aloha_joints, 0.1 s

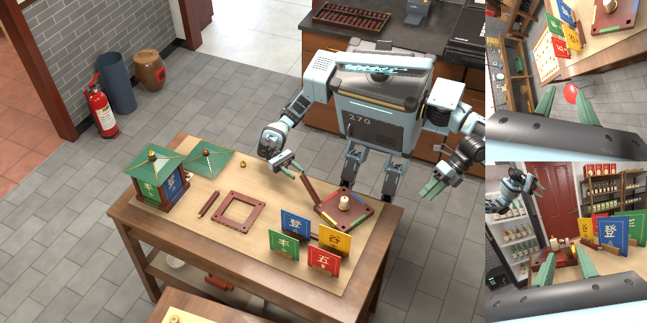R joints 9 28 8 117 -67 62 -74, 398 -201 124, 38 93 1, 93 -38 2, 40. L joints 98 76 -48 119 -84 72 -82, 482 315 351, 58 -41 -71, -57 41 -71, 40. Torso joints 453. Base. Camera 1603 400 1609, -56 -41 -72, -51 86 -9
[1.703, 1.334, -0.832, 2.082, -1.470, 1.262, -1.426, 0.36, 0.158, 0.495, 0.135, 2.046, -1.178, 1.085, -1.285, 0.37, 0.453, 0.000, 0.000, 0.000]

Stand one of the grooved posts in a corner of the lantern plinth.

[1.704, 1.335, -0.832, 2.083, -1.469, 1.263, -1.425, 0.36, 0.204, 0.479, 0.064, 2.045, -1.236, 1.048, -1.261, 0.37, 0.453, 0.000, 0.000, 0.000]
